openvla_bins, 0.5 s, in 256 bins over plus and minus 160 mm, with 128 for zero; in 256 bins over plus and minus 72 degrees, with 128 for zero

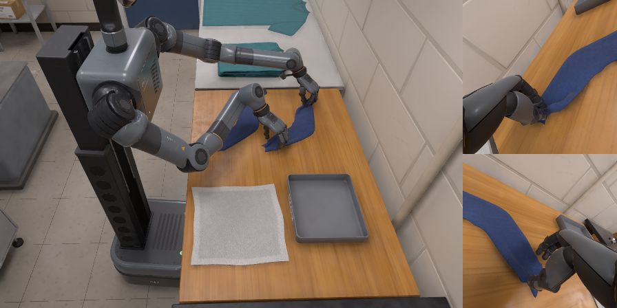R 175 -60 1369, 0 68 73, 85 39 -36, 46, tips 17 15 124, 26 78 125, 6 78 125, -15 78 121. L 343 -234 1557, 1 67 74, -85 -39 36, 0, tips 16 -39 125, 24 -54 125, 6 -54 125, -13 -47 121. Base. Camera 1855, 0 -68 -74

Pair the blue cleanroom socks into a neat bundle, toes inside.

135 135 147 128 127 129 111 128 129 128 128 126 128 128 126 128 128 126 128 128 128 128 128 128 128 0 128 128 128 128 128 128 128 128 128 128 128 128 128 128 128
